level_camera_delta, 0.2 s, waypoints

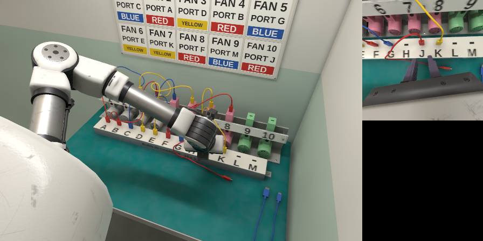R 74 595 545, 15 85 51, 98 -6 -18, 27. Base. Camera 691, -1 65 76, 100 1 0

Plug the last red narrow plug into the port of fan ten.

R501494474466469491500
